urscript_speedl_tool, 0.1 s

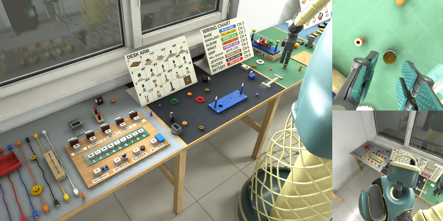R 797 949 1589, 0 100 -1, -40 -1 -92, 40. Base. Camera 1017, 0 66 75, 100 0 0

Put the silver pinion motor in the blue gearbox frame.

speedl(in_tool([0.002, -0.003, 0.007, 0.00, 0.00, 0.00]), a=5)
rq_move(164)
set_base([0.000, 0.000, 0.00])
